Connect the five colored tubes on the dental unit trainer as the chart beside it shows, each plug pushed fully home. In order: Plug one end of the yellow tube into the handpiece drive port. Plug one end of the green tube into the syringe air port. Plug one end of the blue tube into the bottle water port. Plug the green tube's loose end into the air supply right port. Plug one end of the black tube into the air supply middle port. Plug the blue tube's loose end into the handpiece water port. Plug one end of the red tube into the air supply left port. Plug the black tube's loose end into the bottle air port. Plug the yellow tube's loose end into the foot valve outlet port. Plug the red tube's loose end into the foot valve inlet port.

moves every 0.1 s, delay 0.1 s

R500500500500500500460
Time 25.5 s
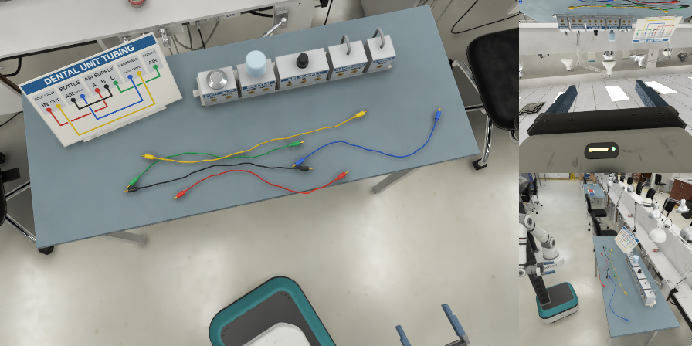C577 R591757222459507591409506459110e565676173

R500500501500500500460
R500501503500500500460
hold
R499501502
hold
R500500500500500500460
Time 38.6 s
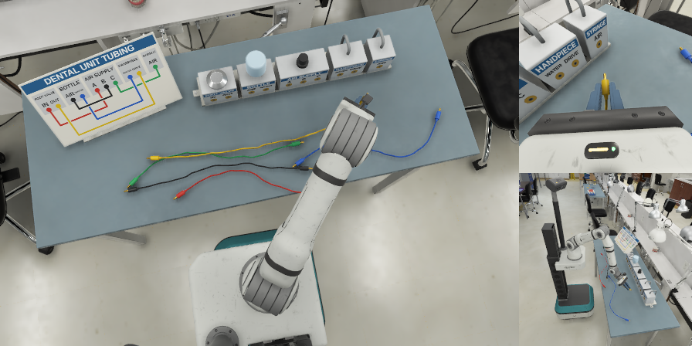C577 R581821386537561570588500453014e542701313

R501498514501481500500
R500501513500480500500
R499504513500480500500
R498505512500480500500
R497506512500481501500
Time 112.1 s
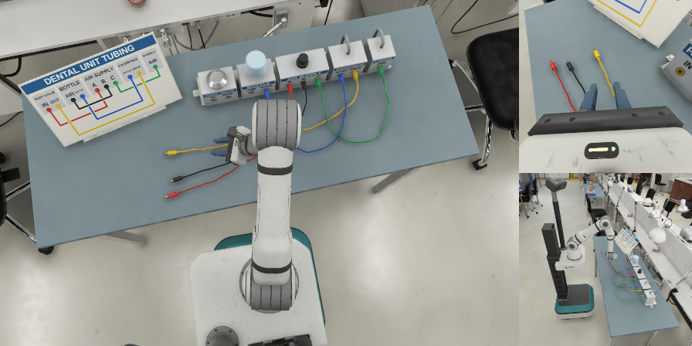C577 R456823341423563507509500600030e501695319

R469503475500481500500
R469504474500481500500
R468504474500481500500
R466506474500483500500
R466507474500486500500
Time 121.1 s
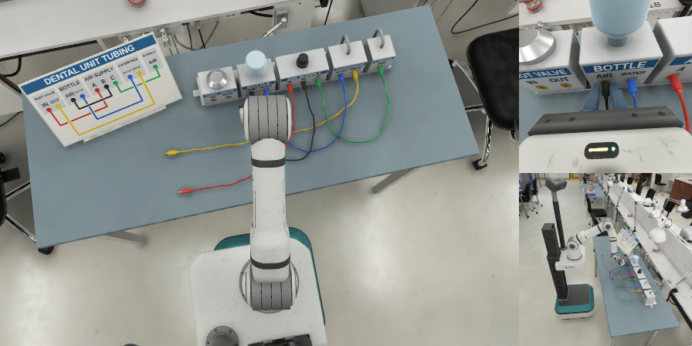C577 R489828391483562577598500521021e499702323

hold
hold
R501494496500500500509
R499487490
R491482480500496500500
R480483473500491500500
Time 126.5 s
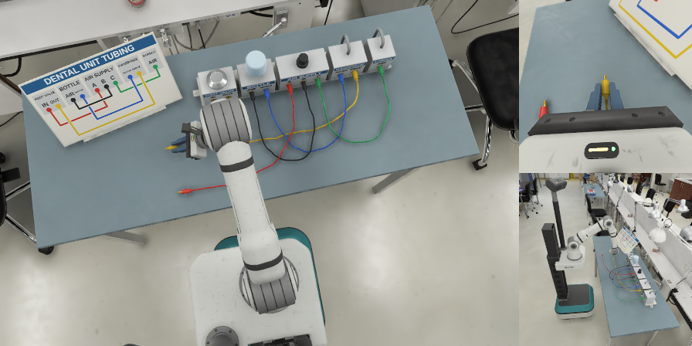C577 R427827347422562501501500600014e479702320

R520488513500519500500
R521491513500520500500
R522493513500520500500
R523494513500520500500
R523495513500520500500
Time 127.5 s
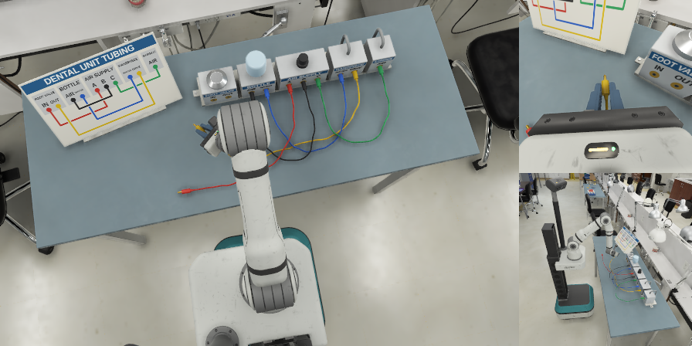C577 R450821360440562550565501576014e488694316

R524501514500520499500
R525502514500520500500
R525502514500520500500
R525503514500520500500
R523505515500520499500
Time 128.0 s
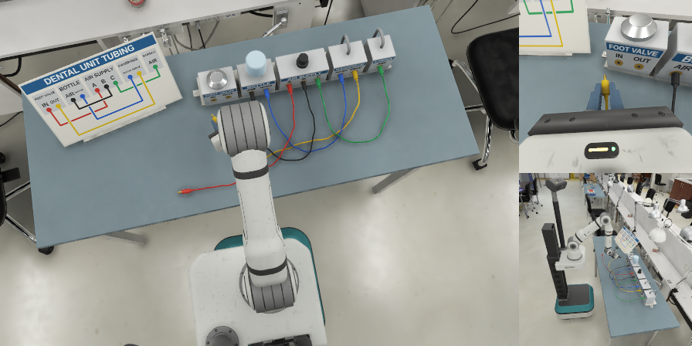C577 R463822367461562568587501549014e487694316

R522507516500519499500
R520510519500518499500
R518512522501516500500
R511511521500511500500
R504509517500505500500
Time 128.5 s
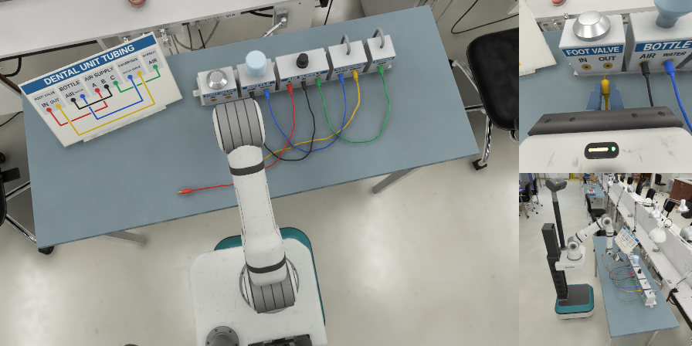C577 R472827377482562576597501522014e485699319

R500504510
hold
hold
hold
hold
R498499504501500500500
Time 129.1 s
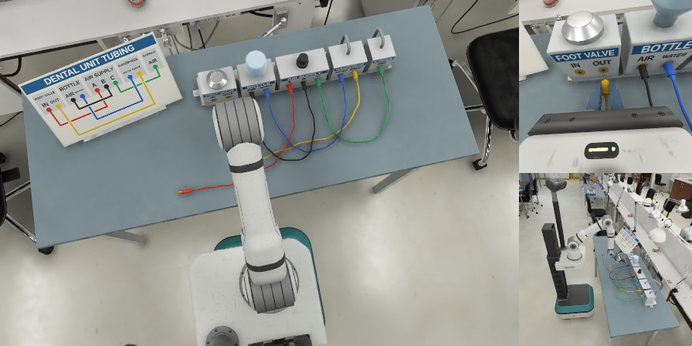C577 R472828380483562576598501521014e484701320

R496499508
R496500510501500500500
R497500509
R498499509
R498499510
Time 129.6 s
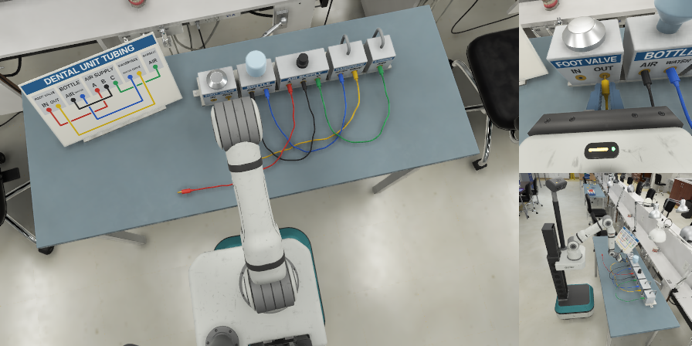C577 R470828384483562577598500521014e484702321

R497499513501500500500
R497499515503500501500
R496499516
R496499519504500501500
hold
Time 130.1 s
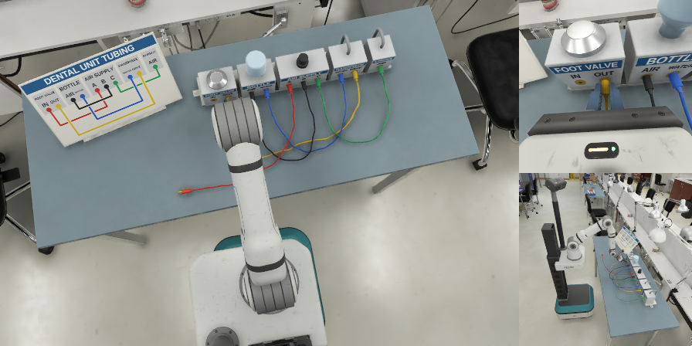C577 R470828386483562577598501521014e484703321

hold
R498499509502500500500
R499499503501500500500
R500499500
R500499499501500500510
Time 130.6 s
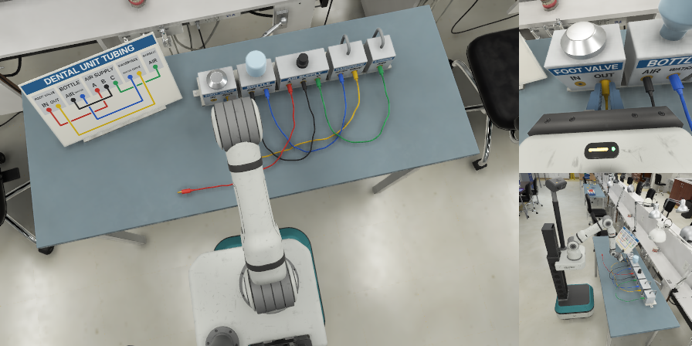C577 R470828386483562577598500521014e484702321

R500499498501500500507
hold
hold
hold
hold
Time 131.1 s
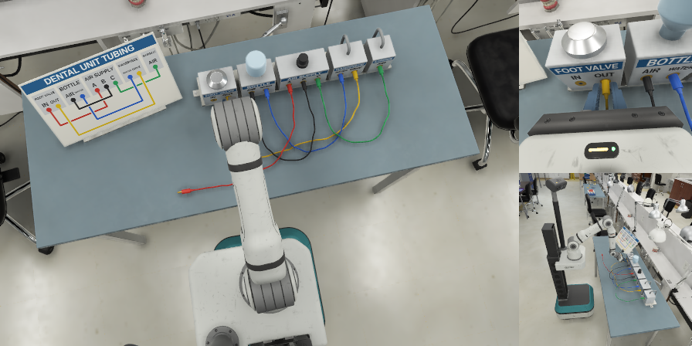C577 R470828386483561577598500521021e484702321

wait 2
R501494496500500500509
R501487490500499500500
R497482477500495500500
R493483466500491500500
R489489464500485500500
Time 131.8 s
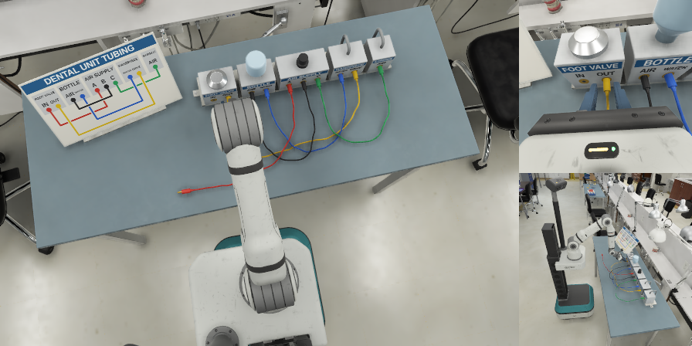C577 R469823380480561576597500526030e485696317

R487494467500482500500
R486498471499480500500
R485498472499479500500
R485499471499479500500
R485500471500480500500
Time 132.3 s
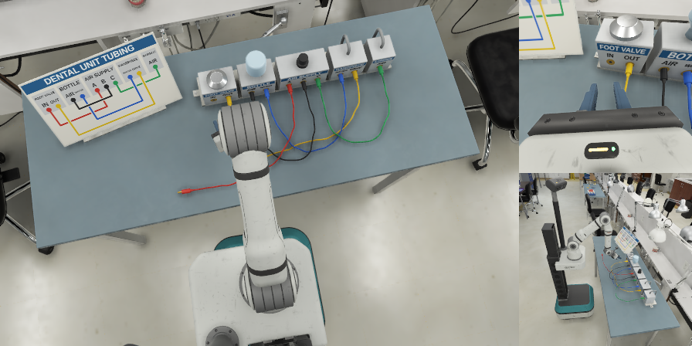C577 R462821363457562565583500555030e490692315

R485501471500480500500
R485501471500479500500
R486501471499479500500
R486501471499479500500
R485501471499480500500
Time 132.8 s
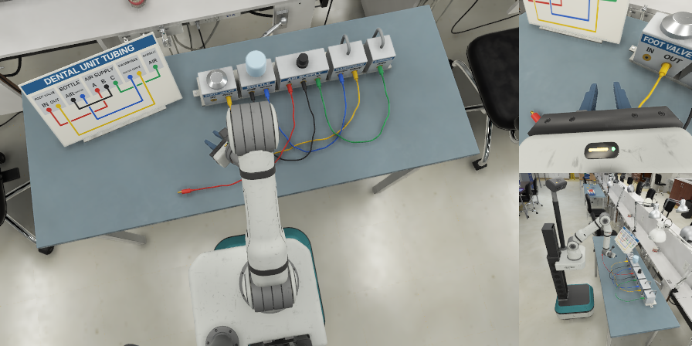C577 R455821348437563546558500581030e493692315

R486502471500480500500
R486502471500480500500
R486503471500479500500
R486503470499479500500
R487503470499480500500
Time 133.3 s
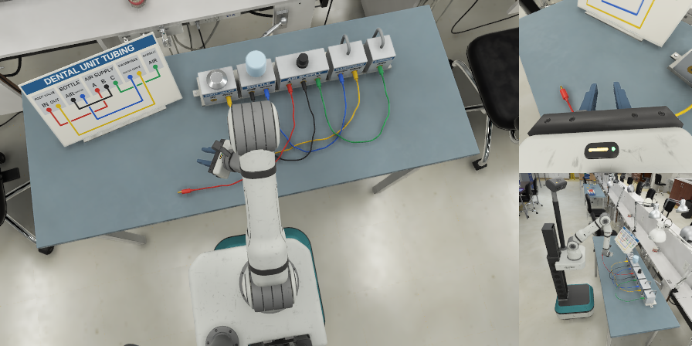C577 R448822334425563520526499597030e492693316

R487503470500480500500
R487505470500480500500
R487507469500481500500
R487508469500483500500
R489507473500488500500
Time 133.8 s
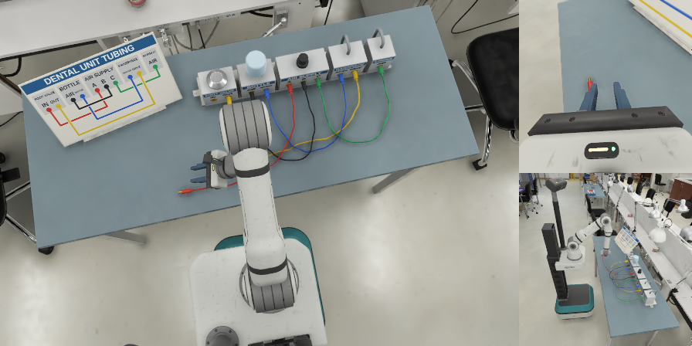C577 R441825318423563494492500600030e486696317

R491506480
R495504489500498500500
hold
hold
hold
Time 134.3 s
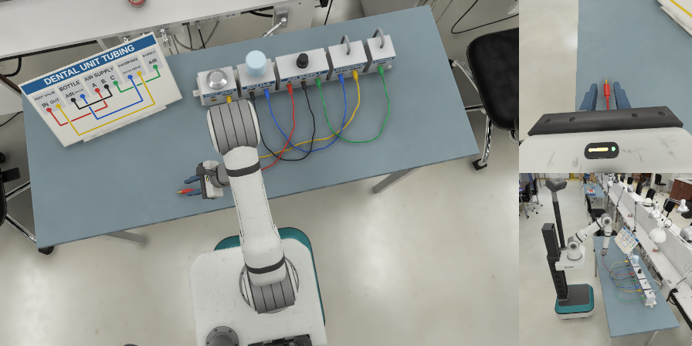C577 R438827311424564487483500599030e482698318

hold
R498504500
R496509500499501500500
R494516500
R494520499
R495518499
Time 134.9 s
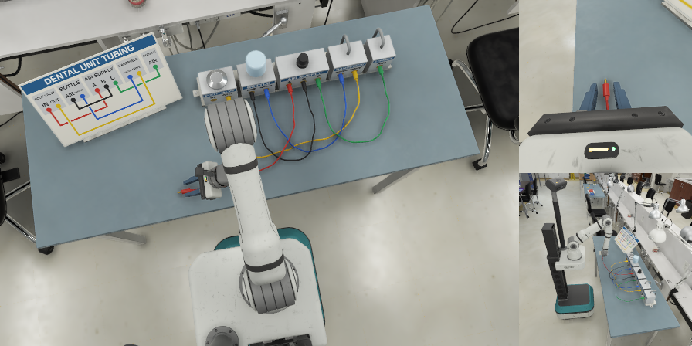C577 R436833311424563487484501599030e480704321

R497514499500499499492
R499510500
R499508500500500500500
hold
hold
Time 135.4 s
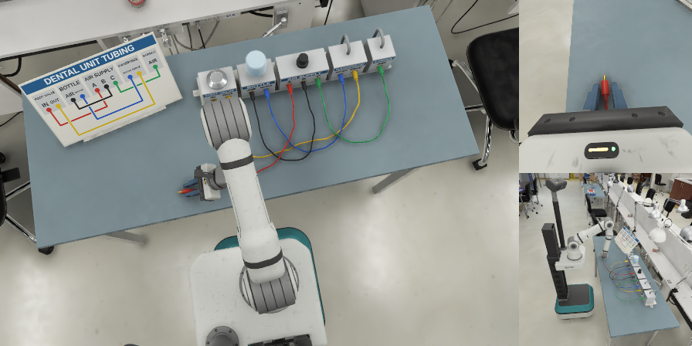C577 R435838311424564487484501599022e478709324

hold
R501500500500500500478
hold
R500500500
hold
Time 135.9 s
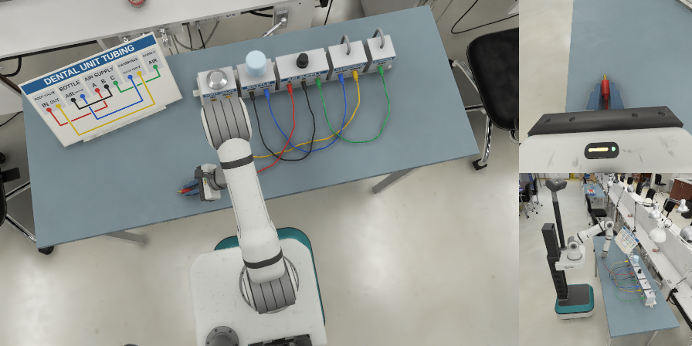C577 R435838311424564487484501599014e478709324

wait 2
R500492500
R501484503500501500500
R504475510501506500500
R507471519500512500500
R509475524500516500500
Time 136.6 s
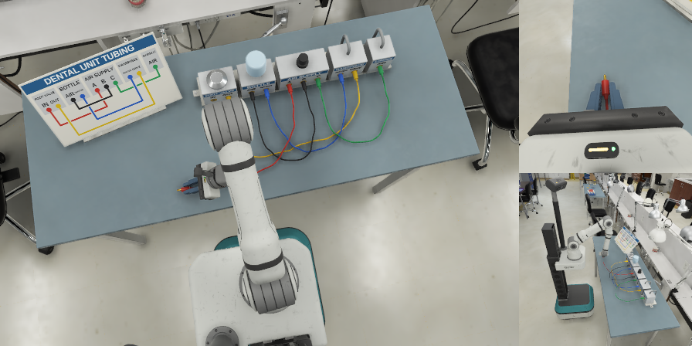C577 R436831314423564491489500599014e481700319

R509482526500519500500
R510488526500520500500
R511491527500520500500
R512493527500520500500
R511494528500520499500
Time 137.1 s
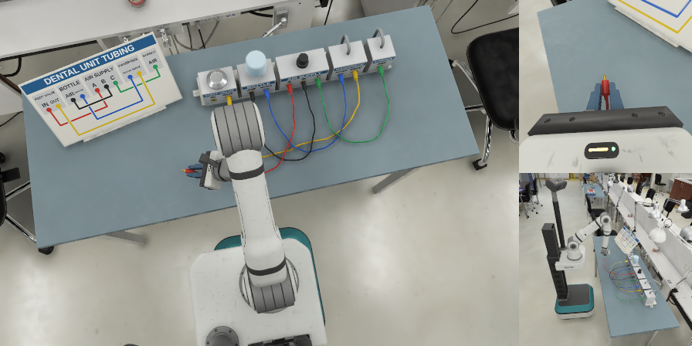C577 R441823327425564517522501597014e486693315

R512495529501520499500
R512496528501520500500
R513498528500521500500
R513499528500521500500
R513500528500520499500
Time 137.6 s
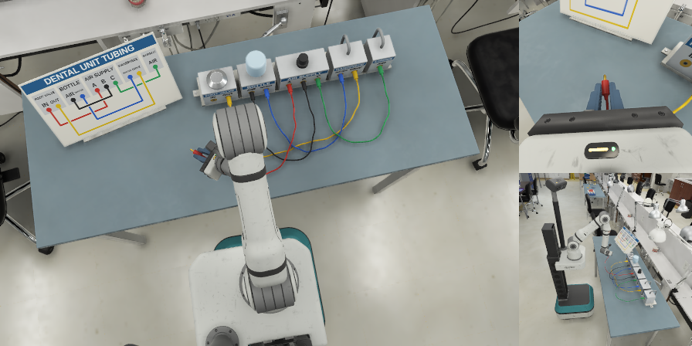C577 R447821341436564542555501583014e485692313

R513500527501520499500
R512501528501520500500
R513502527500520500500
R513503527500520500500
R512504527500521499500
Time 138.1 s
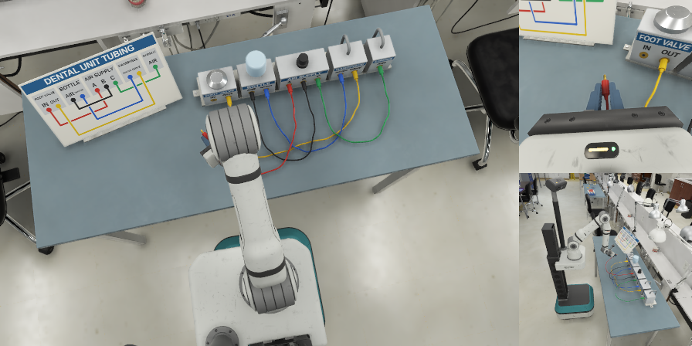C577 R454822355454564562581501559014e481693313

R512505527500521499500
R511506527500520499500
R510509529500518500500
R508512530500516500500
R504511527500511499500
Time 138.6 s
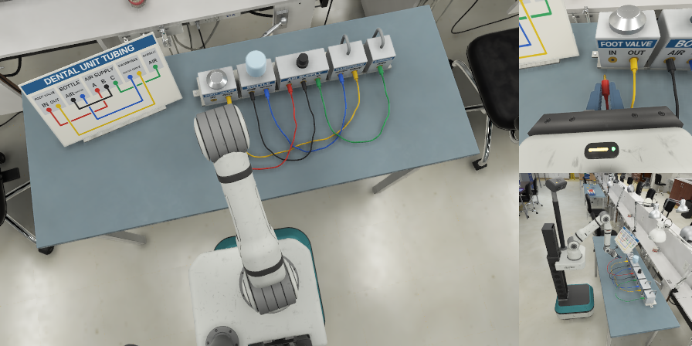C577 R459826370478564574596501528014e475697315

R501508520501505499500
R499504510
hold
R500499500500500500500
hold
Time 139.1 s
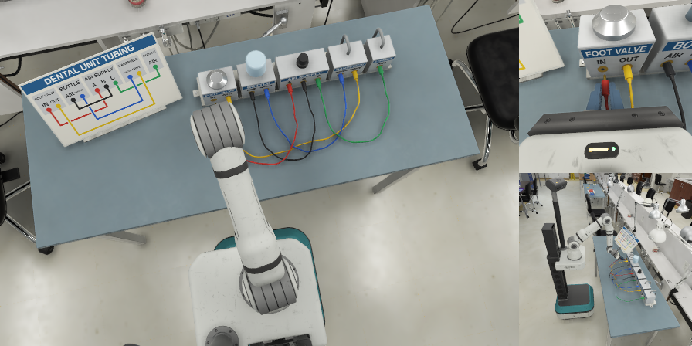C577 R460829377484564575598500521014e474700317

hold
hold
R497500504
R495499509501500501500
R495499511
R497499509
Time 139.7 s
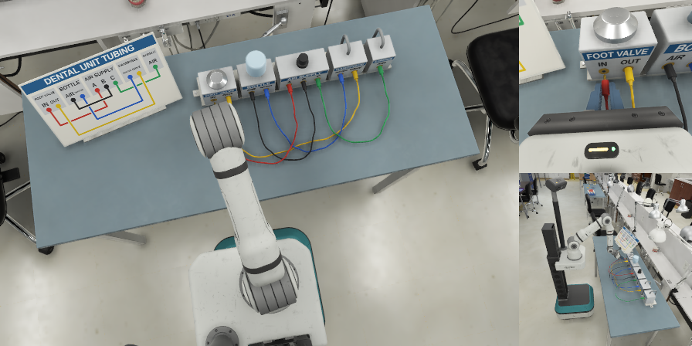C577 R458828379483563576598500521014e474701318

R498500509
R498500510
R497499513502500500500
R497499515
R496499517503500500500
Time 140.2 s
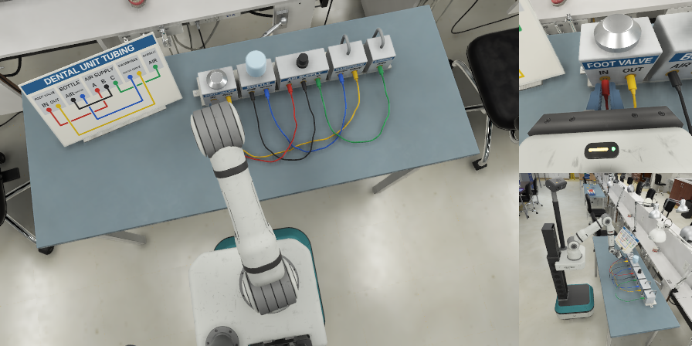C577 R458829383484563576598500521014e474702318

R496499519504500501500
hold
R497498515
hold
hold
R498498509502501501500
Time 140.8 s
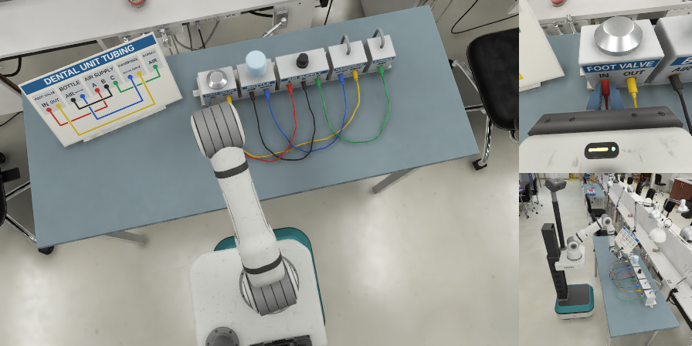C577 R457829384484564575598500522014e474702318

R499499503501501500500
R500499501
R500499499501500500510
R500499499501500501507
hold
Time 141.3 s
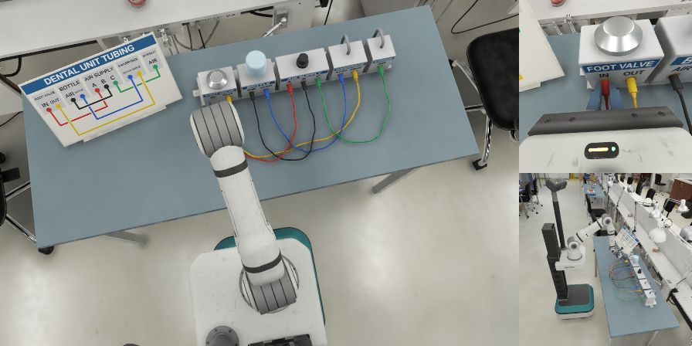C577 R457829384484563576598500521015e474702318

R500499499501500500500
R501500499
hold
hold
hold
R500495497500500500509
